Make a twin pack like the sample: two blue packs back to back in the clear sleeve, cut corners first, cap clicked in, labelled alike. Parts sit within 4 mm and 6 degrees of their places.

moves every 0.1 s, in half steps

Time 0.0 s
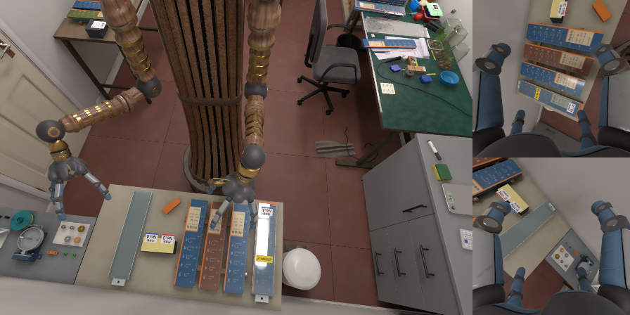C565 R348730311512575435401511494195t500390679i609500679m500609679r391500679e405703434 L497733303473589463422502563195t500610679i610500679m500390679r390500679e524703428

R502498502 L500498502t500499500i499500500m500501500r501500500
R514486497498492509500t500506500i494500500m500494500r506500500 L495482497499502504500t500494500i494500500m500506500r506500500
R531468490494478524500t500512500i489500500m500489500r511500500 L487458486500504510500t500488500i488500500m500512500r512500500
R547452481491464536500t500511500i489500500m500489500r511500500 L481436477499506515500t500489500i488500500m500512500r512500500
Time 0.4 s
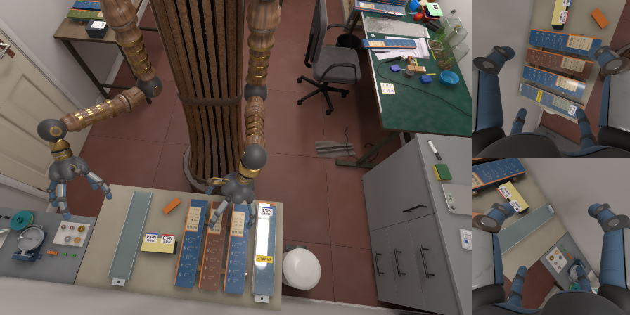C565 R351726310511574434401503486187t500397679i603500679m500603679r397500679e405703434 L495729302469588464423499564187t500603679i603500679m500397679r397500679e524703425

R560440474490456545500t500508500i489500500m500489500r511500500 L478422470498508519500t500491500i489500500m500511500r511500500
R566434473490452551500t500506500i489500500m500489500r511500500 L473416468498510521500t500494500i489500500m500511500r511500500
R566432473488450553500t500505500i489500500m500489500r511500500 L473414467500510520500t500495500i489500500m500511500r511500500
R568432472490450553500t500506500i489500500m500489500r511500500 L471412467500510520500t500495500i489500500m500511500r511500500
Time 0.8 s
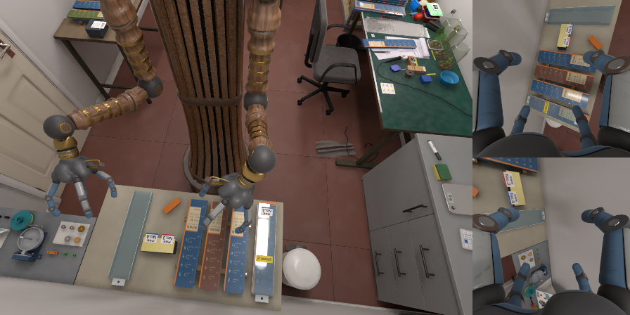C565 R366711302507573432423460450160t500408679i588500679m500588679r412500679e406703434 L488708294453581466429488569159t500592679i587500679m500413679r413500679e523701411

R566432473490450553500t500507500i489500500m500489500r511500500 L472412469498510521500t500493500i489500500m500511500r511500500
R566432473490450553500t500508500i489500500m500489500r511500500 L472414469498510521500t500492500i489500500m500511500r511500500
R566432473492452553500t500508500i489500500m500489500r511500500 L472414469498510521500t500491500i488500500m500512500r512500500
R568432472492452553500t500508500i489500500m500489500r511500500 L472414469498508521500t500491500i495500500m500505500r505500500
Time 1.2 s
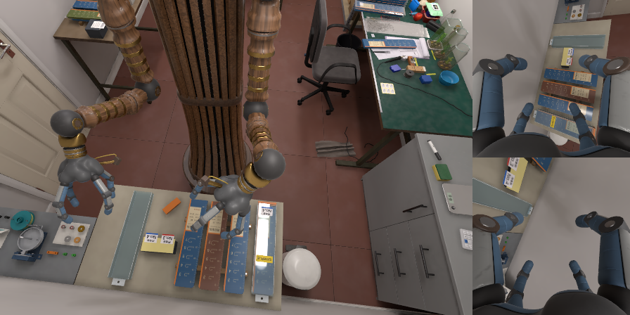C565 R381696295504571429470433432137t500418679i574500679m500574679r426500679e404703430 L480688286438572469437478574136t500582679i574500679m500426679r426500679e522697396

R568430472492452554500t500509500i489500500m500489500r511500500 L472414469498508521500t500491500i495500500m500505500r505500500
R566432473494452554500t500509500i488500500m500488500r512500500 L469414467496510521500t500491500i497500500m500503500r503500500
R566432473495452556500t500509500i488500500m500488500r512500500 L470414469498510521500t500502500i498500500m500502500r502500500
R566432473495454556500t500510500i488500500m500488500r512500500 L472414469498508521500t500495500i486500499m500514499r514500499
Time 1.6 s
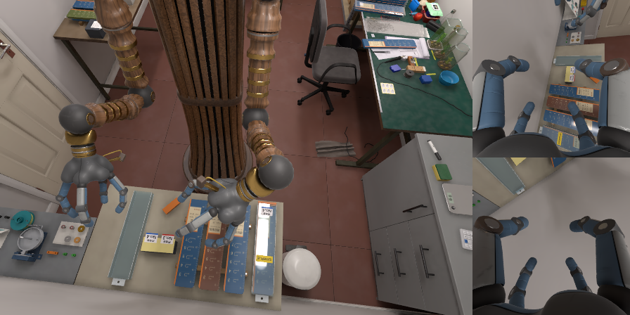C565 R396681288500568427527430434112t500429679i560500679m500561679r439500679e399702420 L473669279426561473446470579127t500576679i570500679m500430679r430500679e521691381

R564432473494454554500t500511500i487500500m500487500r513500500 L472414469496508521500t500498500i499500500m500501500r501500500
R559440476495458550500t500512500i487500500m500487500r513500500 L472414469496510521500t500496500
R550450482496466542500t500512500i487500500m500487500r513500500e474482440 L472414469498508523500t500498499
R530466488497478527500t500513500i487500500m500487500r513500500e480486459 L472422473498508521500t500498500
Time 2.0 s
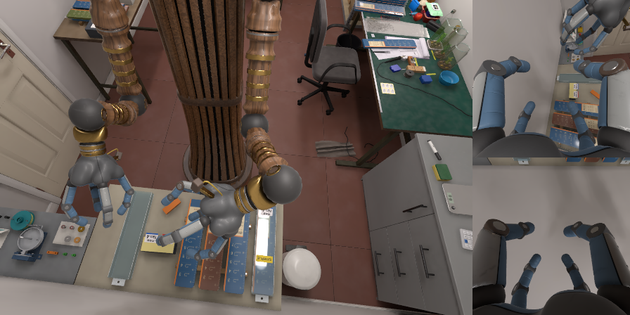C565 R407668283497566425567446450082t500444679i545500679m500545679r455500679e394699406 L466650271415548478457463582120t500571679i569500679m500431679r431500679e518683368

R512486498t500513499i488500499m500488499r512500499 L475432478497506517500
Rt500513499i494500499m500494499r506500499 L483454487498504511500
Rt500513500i495500500m500495500r505500500 L495480497
R499498504t500505500i499500500m500499500r501500500
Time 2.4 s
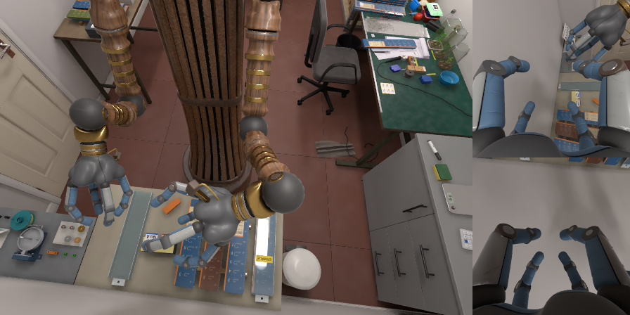C565 R408668282497566425569447451059t500459679i537500679m500537679r463500679e393698404 L463642268412543480462461584120t500570679i569500679m500431679r431500679e517678362

Rt500505498i487500496m500487496r513500496
Rt500503500i499500500m500499500r501500500
Rt500504499i495500498m500495498r505500498
Rt500510497i488500495m500488495r512500495
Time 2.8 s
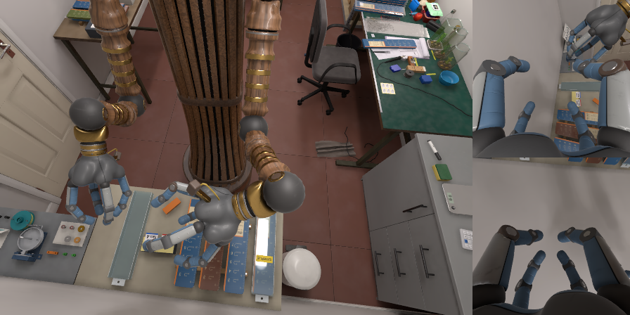C565 R408668282498566425569447451046t500465678i530500677m500530677r470500677e393698404 L463642268412543480462461584120t500570679i569500679m500431679r431500679e517678362

Rt500501500i503500501m500503501r497500501 L499498506
Rt500502500i499500500m500499500r501500500
Rt500496503i510500504m500510504r490500504
R501498504
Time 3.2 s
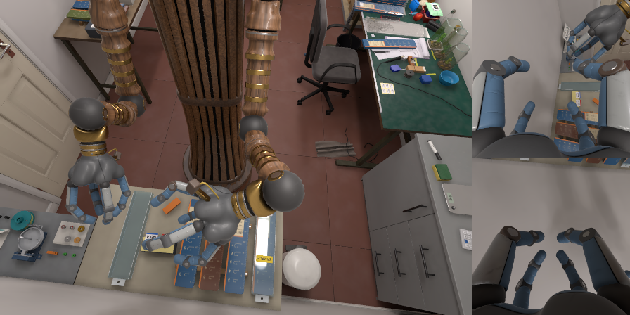C565 R408668282498566425569447451045t500466678i531500678m500531678r469500678e393698404 L463642268412543480462461584120t500570679i569500679m500431679r431500679e517679363

R501498504t500498501
hold
B497504500
B493510499
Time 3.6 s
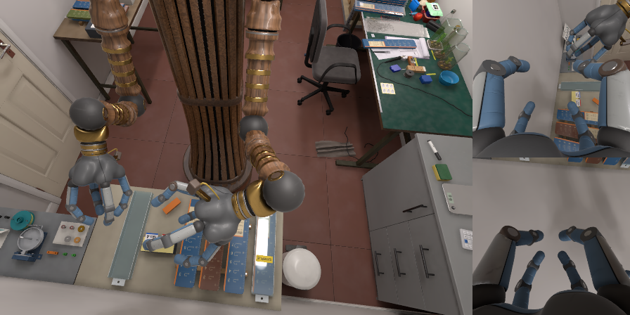C565 R408668283498566425569447451050t500465679i534500679m500534679r466500679e394698405 L463642268412543480462461584120t500570679i569500679m500431679r431500679e518679363

B489517498
B485523498
B480529498
B476535498
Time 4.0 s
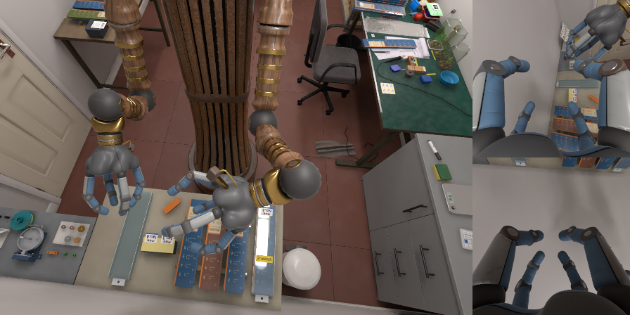C565 R419668291497566425569447451050t500465679i534500679m500534679r466500679e404698412 L474642276412543480462461584120t500570679i569500679m500431679r431500679e527679369

B473540497
B471544496
B468548496
B466551496
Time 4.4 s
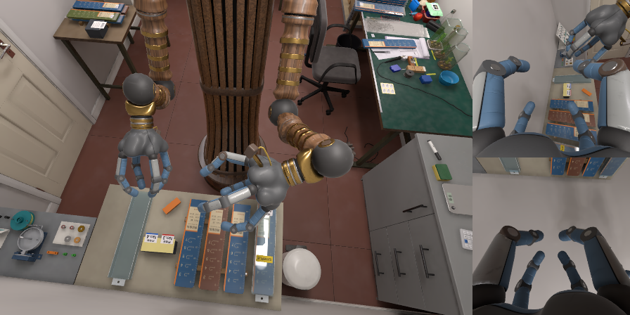C565 R435668303496566425568447450050t500465679i534500679m500534679r466500679e423698425 L490642287412543481463461585120t500570679i569500679m500431679r431500679e546679381

B464553495
B462555495
B461557496
B462558496
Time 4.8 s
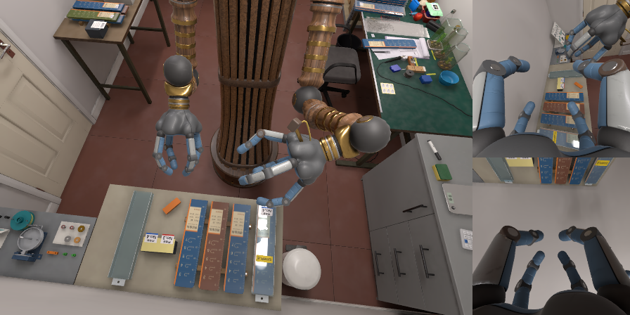C565 R462667321495566425567447449050t500465679i534500679m500534679r466500679e448698441 L516642305411543482465462585120t500570679i569500679m500431679r431500679e570679396

B462557495
B463555495
B464553496
B466551496
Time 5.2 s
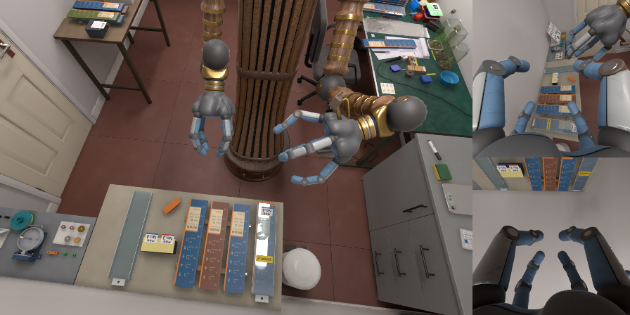C565 R485668337494566425567447448050t500465679i534500679m500534679r466500679e473698457 L540642320411542484466461586120t500570679i569500679m500431679r431500679e595679410

B468548496
B471544496
B474539497
B477534497
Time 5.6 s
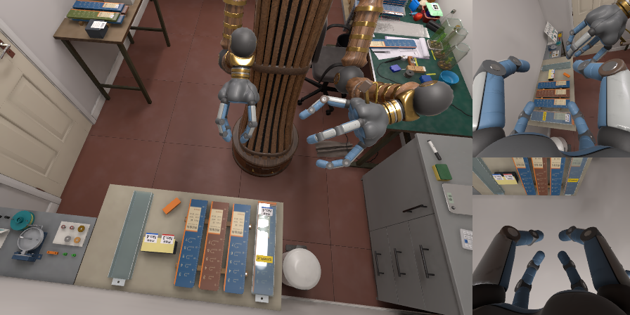C565 R502667347493566425566447447050t500465679i534500679m500534679r466500679e493698470 L556642330411542485467461586120t500570679i569500679m500431679r431500679e615679421

B480528498
B485522498
B489516499
B494510499
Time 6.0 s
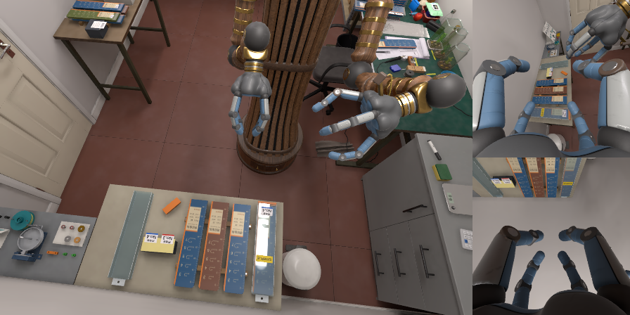C565 R512667354493566425566447447050t500465679i534500679m500534679r466500679e504698476 L566642336411542485467461586120t500570679i569500679m500431679r431500679e625679427

hold
hold
hold
hold
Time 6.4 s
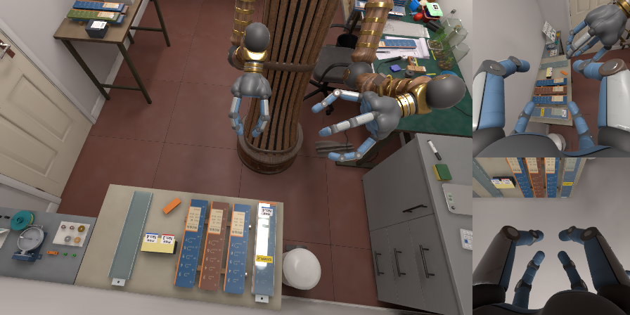C565 R512668354493566425566447447050t500465679i534500679m500534679r466500679e505698477 L566642336411543485467461586120t500570679i569500679m500431679r431500679e626679427

hold
hold
hold
hold
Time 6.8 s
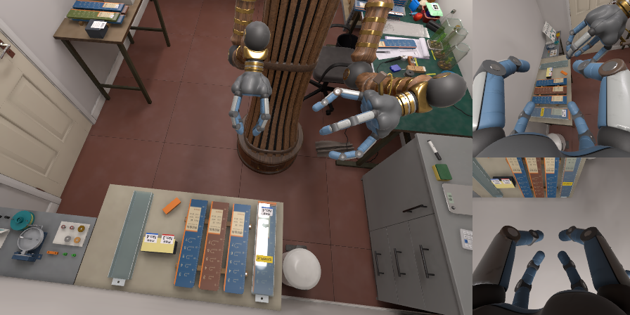C565 R512667354493566425566447447050t500465679i534500679m500534679r466500679e505698477 L566642337411543485467462586120t500570679i569500679m500431679r431500679e626679427

L500500500
hold
hold
R501504504e497506496 L501504506e499504496
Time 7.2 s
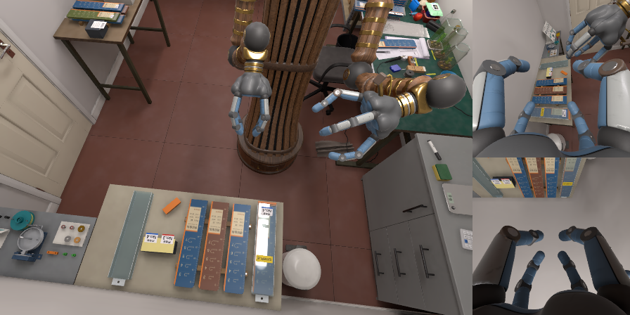C565 R512668354493566425566447447050t500465679i534500679m500534679r466500679e505698477 L566642336411543485467461586120t500570679i569500679m500431679r431500679e626679427

R501514504e497516496 L501514506e499514496
R501526504e497526494 L501526504e499524496
R500536502e497534496 L500534502e501534496
R500544502e500540500 L500544502e502540498
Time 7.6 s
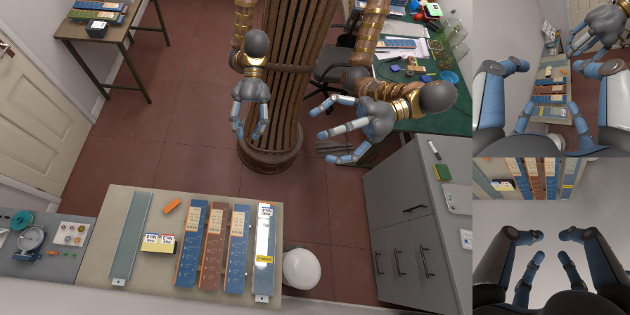C565 R512675354493566425566447447050t500465679i534500679m500534679r466500679e505704477 L566649337411543485467461586120t500570679i569500679m500431679r431500679e626684427

R500548502e503542504 L500548502e500542502
R503546504e502540502 L501546504e500540500
R503540504e500538498 L501540504e500538498
R501532504e497536493 L501534504e499536496
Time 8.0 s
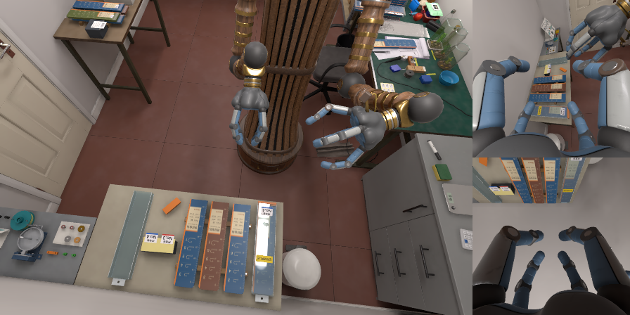C565 R512685354493566425566447447050t500465679i534500679m500534679r466500679e506713478 L566660337411543485467461586120t500570679i569500679m500431679r431500679e626694428

R501534504e497536493 L501536504e499536496
R500538502e497538496 L500540502e499538496
R500538502e497538494 L500538502e501536496
R500538502e497538494 L501536504e501536496
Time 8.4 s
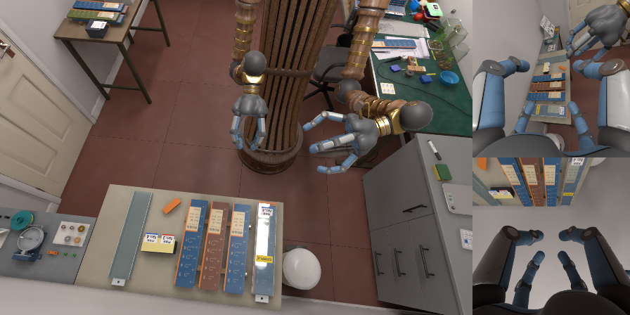C565 R512694354493566425566447447050t500465679i534500679m500534679r466500679e506722478 L566668337411543485467461586120t500570679i569500679m500431679r431500679e626703428

R501538504e497538496 L503538504e499538496
R501536504e497538494 L503536504e499536496
R500536502e497538493 L500536502e499536496
R500540502e497538496 L500538502e499538496
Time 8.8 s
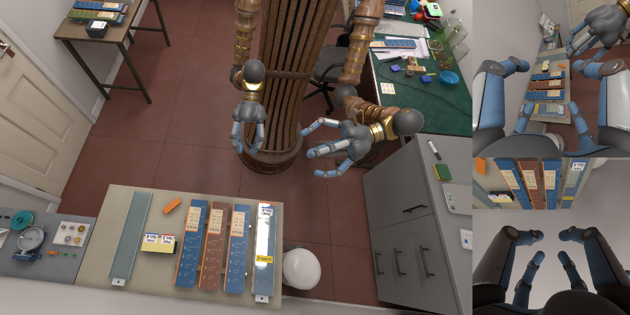C565 R512703354493566425566447447050t500465679i534500679m500534679r466500679e506731478 L566677337411543485467461586120t500570679i569500679m500431679r431500679e626712428

R500538502e497538496 L500538502e499538496
R500536502e497538494 L501536504e499536496
R501536504e497538494 L501538504e499538496
R501538504e497540494 L501538504e501538496
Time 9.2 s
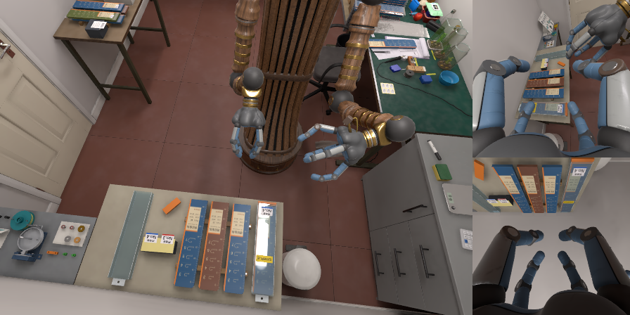C565 R512711354493566425566447447050t500465679i534500679m500534679r466500679e506740478 L566685337411543485467461586120t500570679i569500679m500431679r431500679e626721428

R500536502e497538493 L500534502e501538494
R500528502e493536487 L500528502e498534492
R500518502e493526487 L500518502e498524492
Re495510493 L500506502
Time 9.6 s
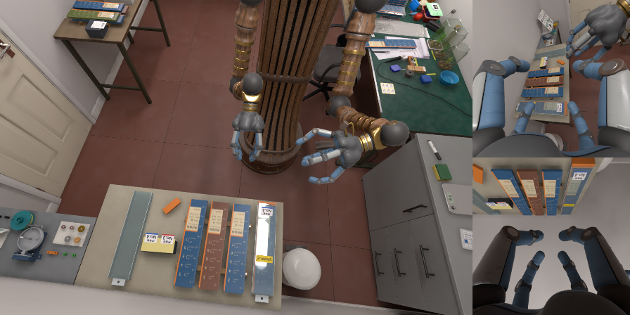C565 R512717354493566425566447447050t500465679i534500679m500534679r466500679e505748477 L566692337411543485467461586120t500570679i569500679m500431679r431500679e626728427

R501500504 L501500504
hold
hold
hold
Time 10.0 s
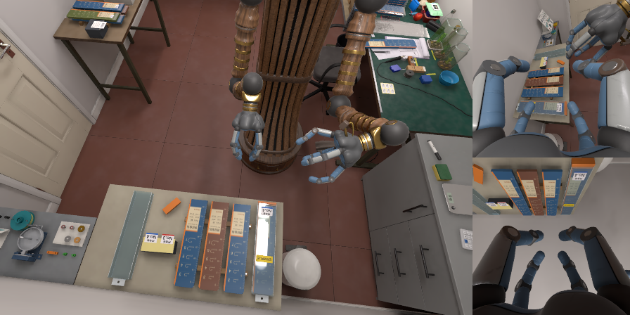C565 R512717355493566425566447447050t500465679i534500679m500534679r466500679e505748477 L566692337411543485467461586120t500570679i569500679m500431679r431500679e626729427

hold
R500504502 L500504502
R500512502e499514496 L500512502e499512496
R500524502e497526493 L501522504e499524496
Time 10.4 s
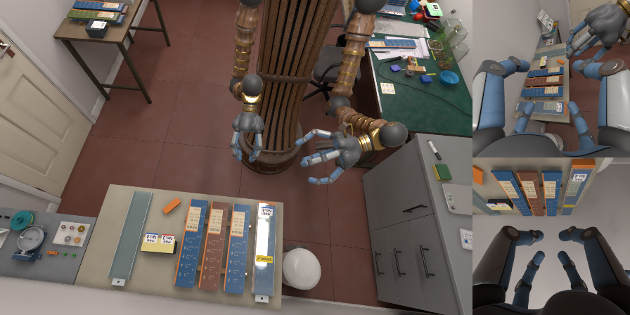C565 R512720354493566425566447447050t500465679i534500679m500534679r466500679e505749477 L566694337411543485467461586120t500570679i569500679m500431679r431500679e626730427

R502534502e497536493 L500532502e499534496
R500540502e500540498 L500540502e500538498
R500548502e503542506 L500550502e500544502
R500546502e503542506 L501548504e502542502
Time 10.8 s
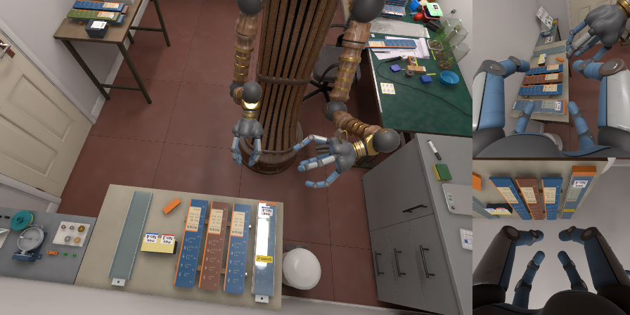C565 R512728354493566425566447447050t500465679i534500679m500534679r466500679e506758477 L566703337411543485467461586120t500570679i569500679m500431679r431500679e626739428

R501540504e500540500 L501540504e502540500
R501538504e497538496 L503536504e499538496
R500540502e497538496 L500538502e499538496
R500540502e497538496 L500540502e500538498
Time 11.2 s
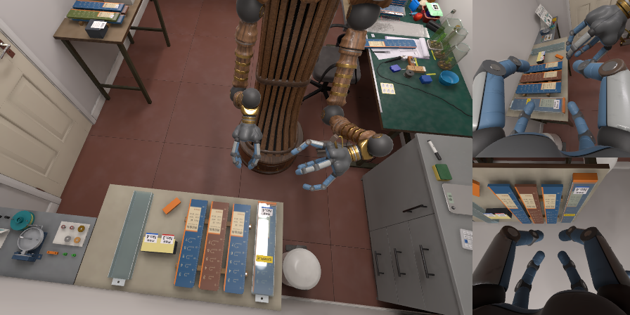C565 R512739354493566425566447447050t500465679i534500679m500534679r466500679e506767478 L566713337411543485467461586120t500570679i569500679m500431679r431500679e626748428

R500536502e497538494 L500538502e500538498
R500536502e497538496 L501538504e500538498
R501538504e500538498 L501538504e500538498
R501538504e499538496 L500536502e499536496
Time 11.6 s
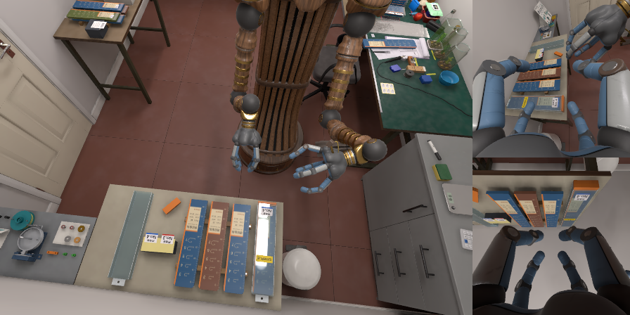C565 R512747354493566425566447447050t500465679i534500679m500534679r466500679e506776478 L566721337411543485467461586120t500570679i569500679m500431679r431500679e626757428

R500536502e497538494 L500536502e501536496
R500536502e497538494 L500538502e502538498
R500540502e497540496 L500540502e500538498
R500540502e497540496 L500538502e500538498
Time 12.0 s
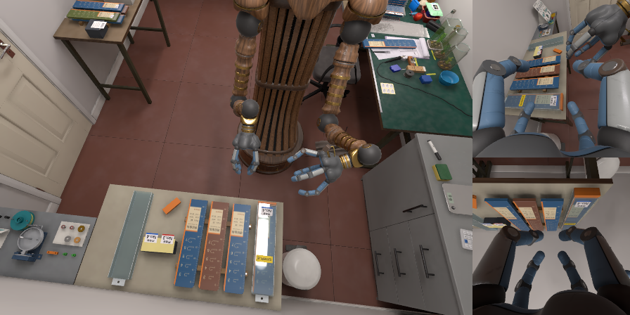C565 R512756354493566425566447447050t500465679i534500679m500534679r466500679e506785478 L566730337411543485467461586120t500570679i569500679m500431679r431500679e626766428

R500538502e499540496 L501538504e500538498
R500538502e499538496 L501538504e500538498
R502536502e497538496 L500536502e499538496
R500530502e494536489 L500530502e499534494
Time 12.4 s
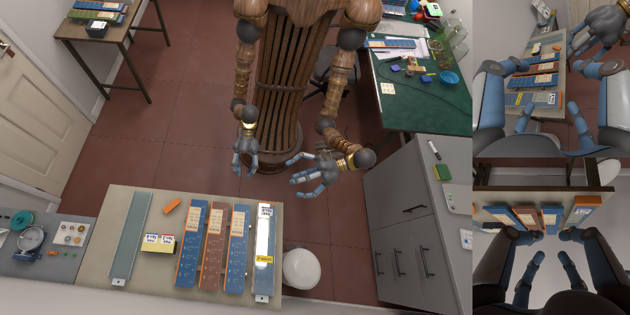C565 R512766354493566425566447447050t500465679i534500679m500534679r466500679e506794478 L566740337411543485467461586120t500570679i569500679m500431679r431500679e626775428

R500520502e491530485 L500520502e498528492
R500508502 L500508502
hold
hold
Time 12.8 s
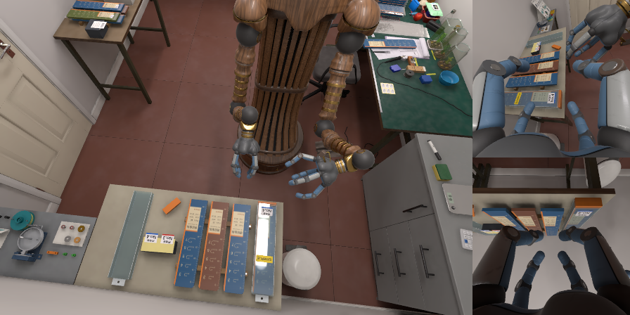C565 R512767354493566425566447447050t500465679i534500679m500534679r466500679e505798476 L566742337411543485467461586120t500570679i569500679m500431679r431500679e626778427

hold
hold
R500528488496500501500
R499556474492500502500
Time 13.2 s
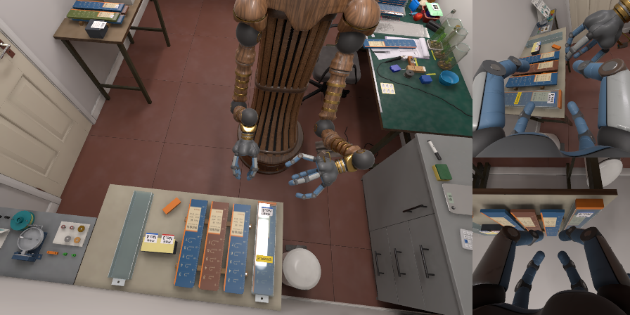C565 R512772352493564424566446448050t500465679i534500679m500534679r466500679e506798478 L566742337411543485467461586120t500570679i569500679m500431679r431500679e626778427

R499574465490500500500
R501582461488500500500
R500588457486502503500
R500588457486502503500
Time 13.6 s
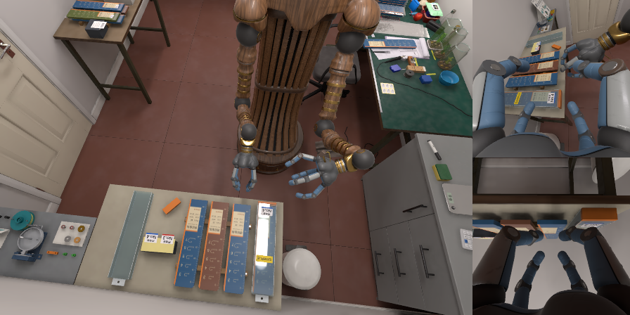C565 R512790342491558419566442452050t500465679i534500679m500535679r466500679e512801489 L566742337411543485467461586120t500570679i569500679m500431679r431500679e626778427

R501578463488500500500
R501564471490500500500
R499536486494500501500
R500510498
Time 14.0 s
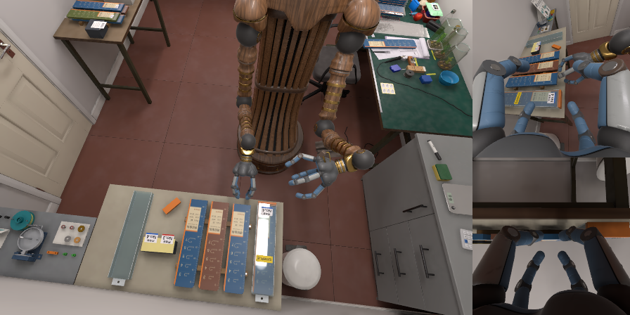C565 R511801337491553416566440455050t500465679i534500679m500535679r466500679e515802493 L566742337411543485467461586120t500570679i569500679m500431679r431500679e626778427

R501500504
hold
hold
hold
R499512482
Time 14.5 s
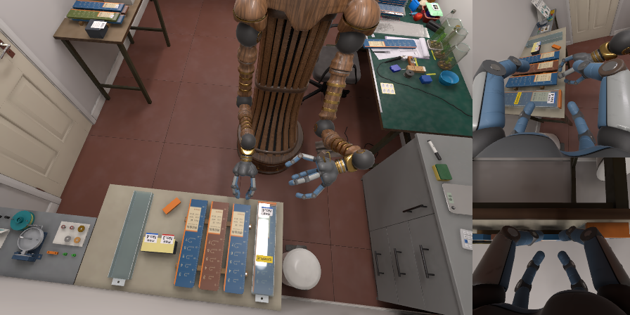C565 R512801337491553416567440455050t500465679i534500679m500535679r466500679e515802493 L566742337411543485467461586120t500570679i569500679m500431679r431500679e626778427

R497524464
R496524458
R496520460
R496510460
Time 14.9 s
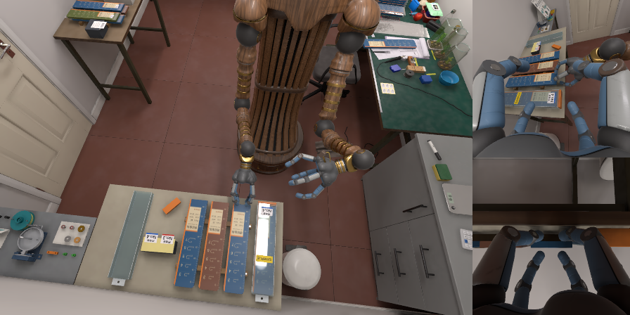C565 R511806328491553416567440455050t500465679i534500679m500535679r466500679e511801486 L566742337411543485467461586120t500570679i569500679m500431679r431500679e626778427

R497504462
R497502462
R495500464
R497500476
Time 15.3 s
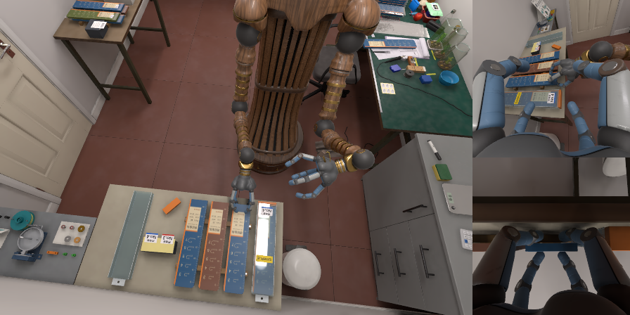C565 R510807319491553416566440455050t500465679i533501679m500535679r466500679e507798478 L566742337411543485467461586120t500570679i569500679m500431679r431500679e626778427

Ri502498500
R500500502498500500500i503498501
hold
Ri504498501
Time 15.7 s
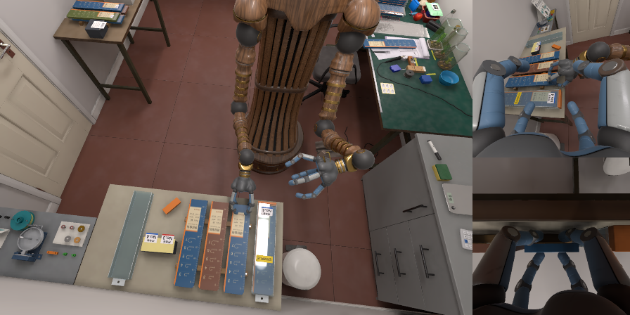C565 R510807318492553416566440456050t500465679i533501678m500535679r466500679e507798477 L566742337411543485467461586120t500570679i569500679m500431679r431500679e626778427

Rt500503500i500498501m500497500r503500500
Rt500505500i496499501m500495500r505500500
Rt500505500m500495500r505500500
Rt500499500i495499500m500498500r501500500
Ri494500499m500500499
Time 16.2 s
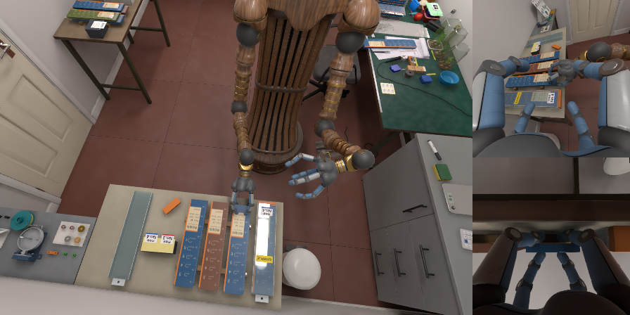C565 R510807318491553415566440456044t500468679i529500679m499532680r468501680e507798478 L566742337411543485467461586120t500570679i569500679m500431679r431500679e626778427

Rt500499499i494500499
Ri494500500
Ri499500500m501499500r502499499
Rt500506498i492500496m501491497r510499496
